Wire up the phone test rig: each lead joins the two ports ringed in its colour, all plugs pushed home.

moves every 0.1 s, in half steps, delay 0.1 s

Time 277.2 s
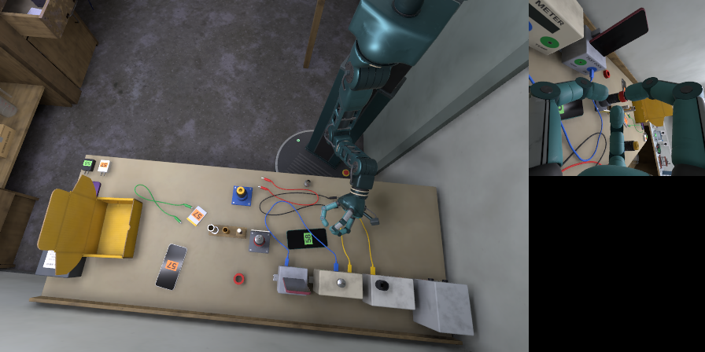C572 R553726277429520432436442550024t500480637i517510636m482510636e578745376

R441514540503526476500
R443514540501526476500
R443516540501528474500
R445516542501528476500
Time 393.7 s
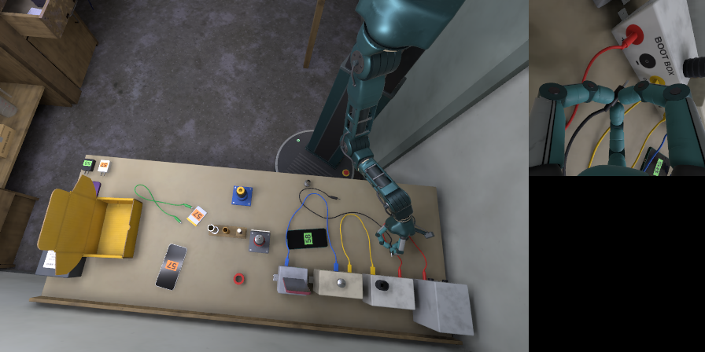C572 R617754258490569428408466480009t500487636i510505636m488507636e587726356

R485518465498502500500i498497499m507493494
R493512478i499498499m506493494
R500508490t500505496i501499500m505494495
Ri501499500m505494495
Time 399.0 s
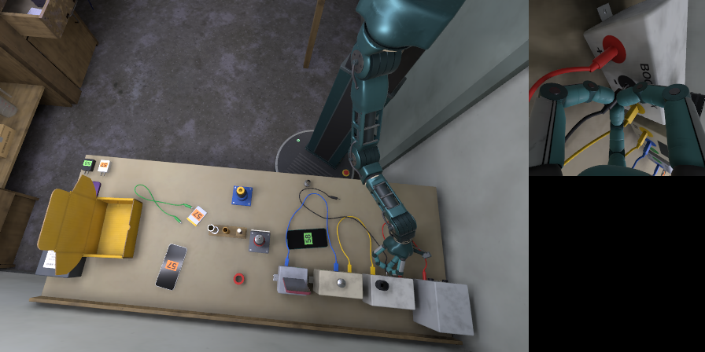C572 R613757242481567428420447472008t500487636i508505634m488507635e590719341

R496502496m503497497
R498502496m503497497
R500500494m503497497
R500498494m503496497
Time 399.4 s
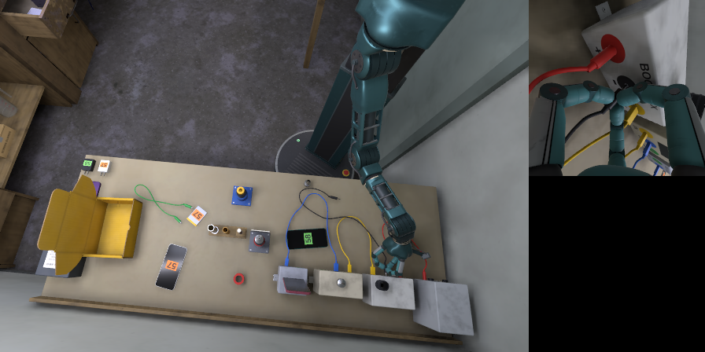C572 R613757241481567428419448472008t500487636i508505634m488507635e590718341

R500498494t500503498m504495497
Ri498499499m505495497
Rt500504497i498499498m506494496
Rt500505497i497498498m506494495
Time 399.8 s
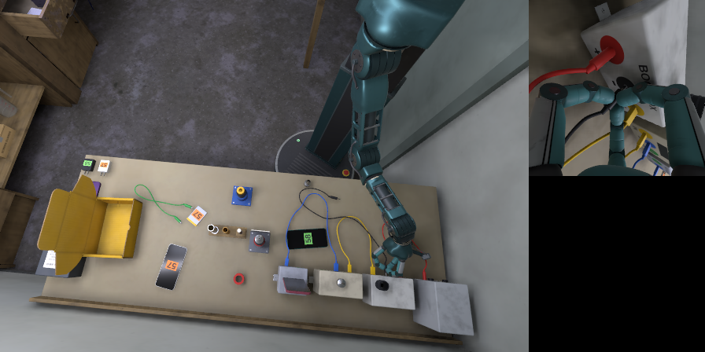C572 R613757241481567428419448472007t500487636i507504634m488507636e590718340

Ri496498497m507493494
R500498494t500509494i492495494m512490490
R500498490t500514489i486492487m518487482
R500498488t500516487i486492488m521486479
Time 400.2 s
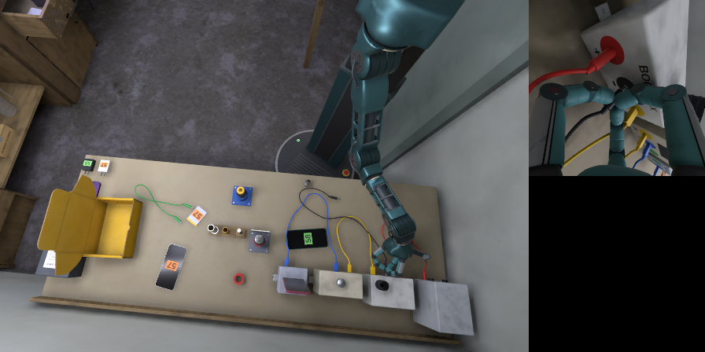C572 R613757241481567428419448472005t500488636i504503630m488507636e590718340

R500496488i489494493m520486479
Ri498499503m521485478
R500492492t499516487i505503511m521485478
Rt499517486i506504512m521484477
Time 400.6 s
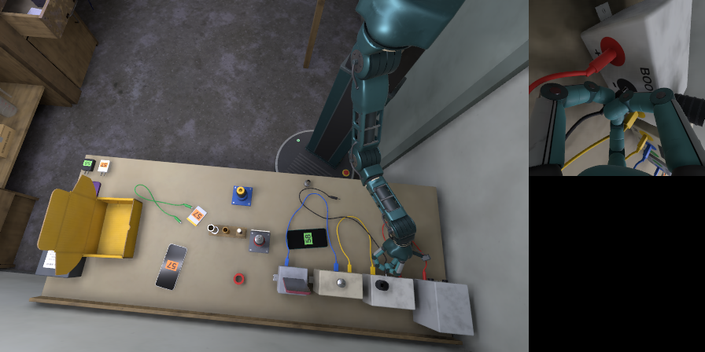C572 R613758240481567429419448472005t500488636i494497621m488507636e590717339

R500494492t499517485m521484476
R500498496500500500500t499517484i506504511m521483474
R500500498t500510492i503502506m513490487
R500498498t500501499i500500501m501499499
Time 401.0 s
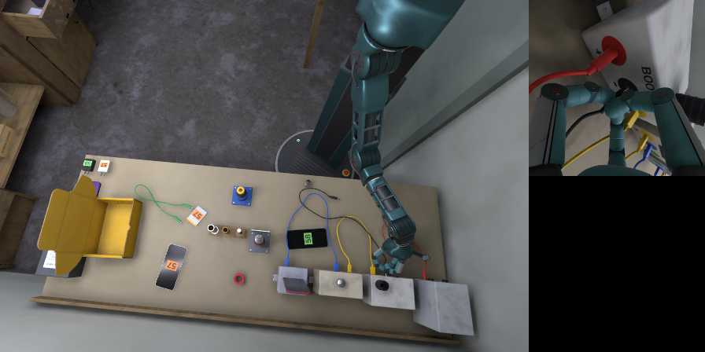C572 R613758240481568429419448472004t500489636i495497623m489507636e590717339

Rt500499500i501500500m499500500
R500498498t500498500i501501500m499501500
Rt500498500i502501500m498501500
Rt500497500i503502500m498501500
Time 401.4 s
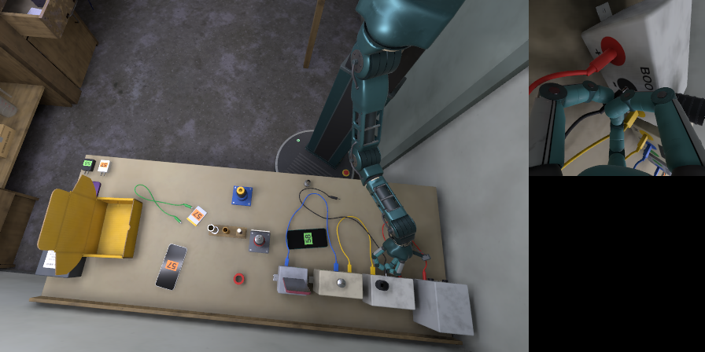C572 R613758240481567429419448472006t500487636i495497623m487508637e590717339

Rt500492500i514508506m493504500
Rt500492500i517510510m493504500
Rt500496500i516509510m496502500
Ri511506508m501500500
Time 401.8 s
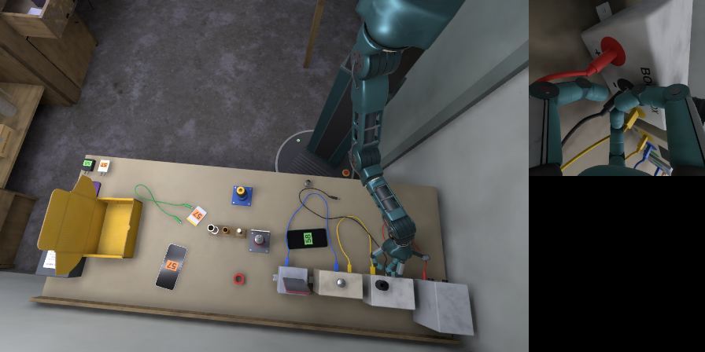C572 R613758240481568429419448472018t500479636i507504629m481511636e590717339

Rt500501500i512507508
Ri513507508
R500496494498500500500i514508508
R500496492494500498500i514508508
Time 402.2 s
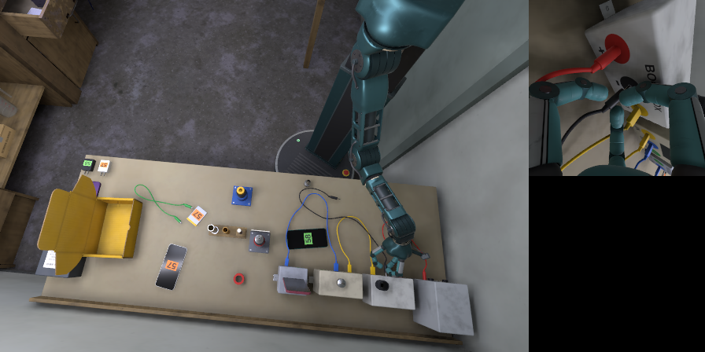C572 R613759241481568429420448472020t500479636i511507633m482510636e590718340

R500496492486500496500i515508507
R500496492480500497500i515509507
R500498494474500495500i514508506
R500498494468498493500i512507505
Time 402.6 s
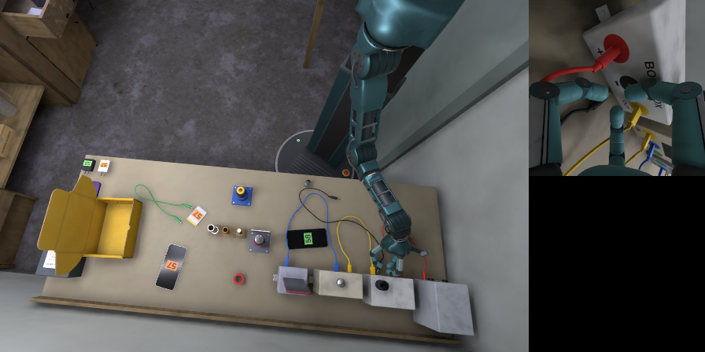C572 R613758241483560422419446477024t500479636i518510637m482510636e589721344

R498500496464498493500
R498500498464498493500
R500502502464498493500i501500500
R500504506464498493500i493496497
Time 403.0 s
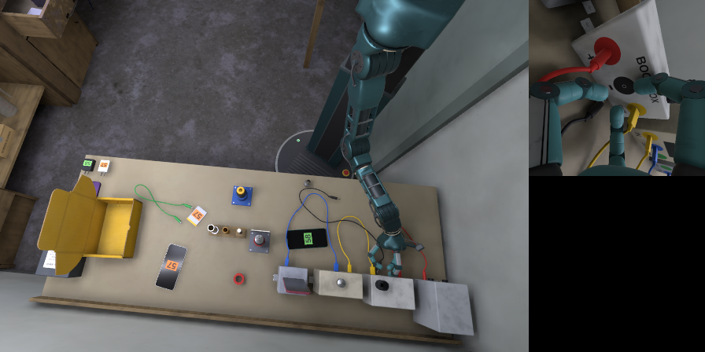C572 R613758241486538409416447490032t500479636i528516641m482510636e586725354

R498504506466498493500i491495496
R498504504472498495500i492496496
R498504502480498497500
R500502502486500498500i498499499m499501500
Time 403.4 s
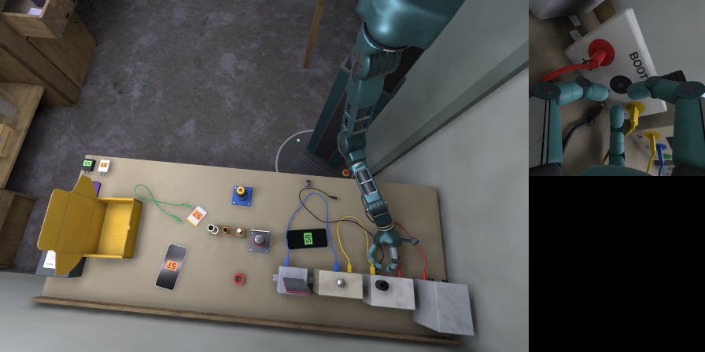C572 R613757241489517402414449501025t500479636i519511637m483510636e585728360

R500502502490500498500
hold
hold
Rm499501501
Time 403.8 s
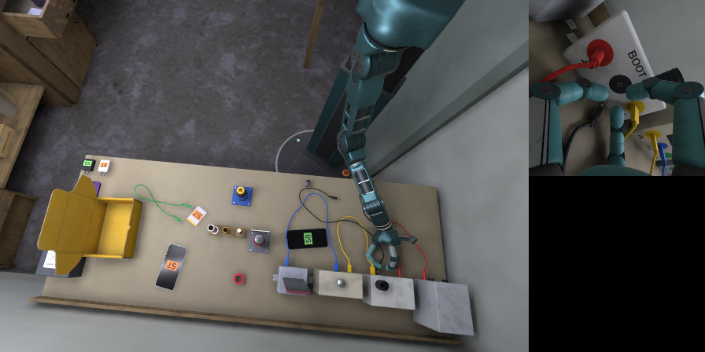C572 R613758242489511401413450504024t500480636i518510636m482510636e584728361

R500500500t500504500i496498500m504498500
hold
Rt500504500i496498500m504498500
Rt500504500i496498500m504498500
Rt500504500i496498500m504498500
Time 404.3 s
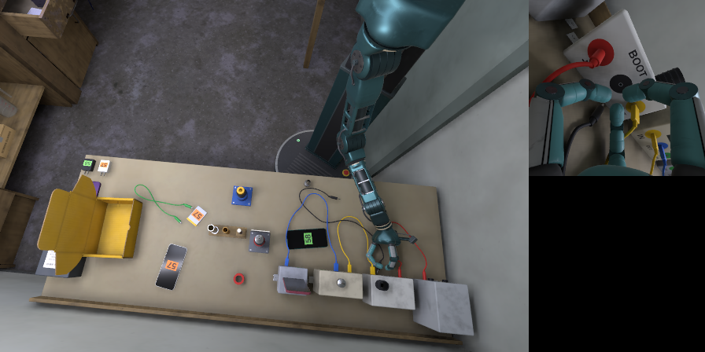C572 R613758242489511401413450504016t500484636i514508636m486508636e584728361

Rt500504500i496498500m504498500
Rt500504500i496497500m504498500
Rt500504500i496497500m504498500
Rt500504500i496497500m504497500
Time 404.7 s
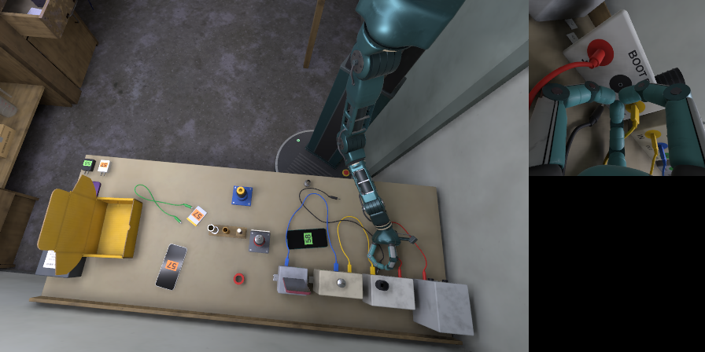C572 R613758242489511401413450504005t500489636i509505637m491505637e584728361

Rt500504500i496497500m504497500
Rt500505500i495497500m505497500
Rt500505500i495497499m505497499
R500500498t500506499i494496498m506496498
Rt500503498i496498497m504498497
R498500498t500507494i490494492m510494492
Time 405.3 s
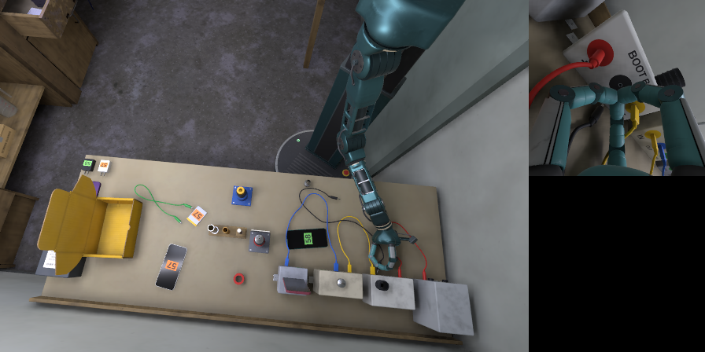C572 R613758242489511401413450504000t500493639i507504640m493504640e584728361

R498500498t500513489i482490484m518490484
R500500496t500519483i476486474m524486474
Rt500520482i474485471m526485471
R500500498
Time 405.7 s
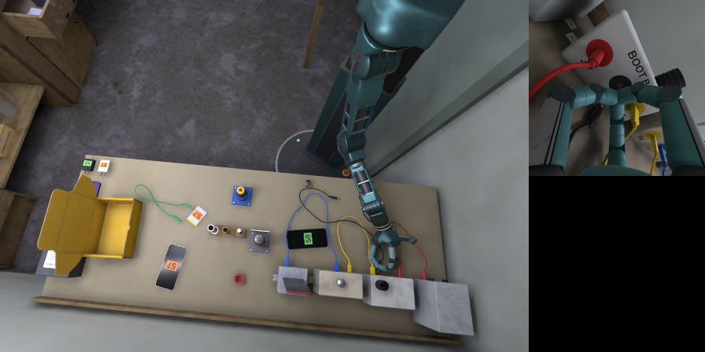C572 R613758241489511401413450504000t500494638i506503638m494503638e584728360

Ri475486473
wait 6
Rt500518484i477486475m523486475
R500500502t500516487i479488479m521488479
R500500510t500515489i481489482m519489482
R503500520t500513490i483490484m517490484
